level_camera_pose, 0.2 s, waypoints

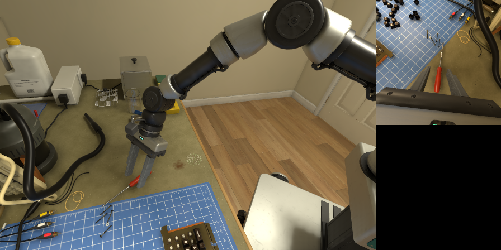R -134 545 386, -27 91 -32, -75 1 66, 54. Camera 582, 4 63 78, 100 -7 0
R466636346473591468425501566054

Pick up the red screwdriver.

R466641347472591468425500566054
